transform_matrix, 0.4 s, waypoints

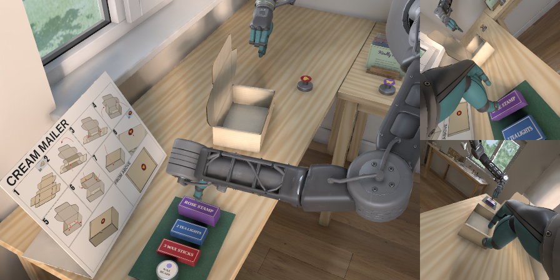R 407 -204 157, 1 33 -94, 10 94 33, 16, tips 16 25 125, 16 68 125, 6 44 74, -10 41 66. L 489 344 86, 17 -5 -98, 22 97 -1, 29, tips 15 -16 124, 15 -77 125, 6 -44 74, -10 -40 66. Base. Camera 319 1049 873, 16 -74 -66, -98 -19 -2
right matrix: -0.994 0.104 0.014 0.407 0.103 0.937 0.333 -0.204 0.021 0.332 -0.943 0.157; gripper: 0.016; thumb: 0.016 0.025 0.125; index: 0.016 0.068 0.125; middle: 0.006 0.044 0.074; ring: -0.010 0.041 0.066
left matrix: -0.961 0.222 0.167 0.489 0.218 0.975 -0.045 0.344 -0.173 -0.007 -0.985 0.086; gripper: 0.029; thumb: 0.015 -0.016 0.124; index: 0.015 -0.077 0.125; middle: 0.006 -0.044 0.074; ring: -0.010 -0.040 0.066
base: 0.000 0.000 0.000

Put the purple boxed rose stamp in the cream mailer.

right matrix: -0.994 0.107 0.011 0.407 0.105 0.935 0.340 -0.204 0.026 0.339 -0.940 0.156; thumb: 0.016 0.025 0.124; index: 0.015 0.068 0.126; middle: 0.006 0.043 0.074
left matrix: -0.959 0.231 0.165 0.494 0.228 0.973 -0.038 0.363 -0.169 0.001 -0.986 0.069; gripper: 0.030; thumb: 0.015 -0.016 0.125
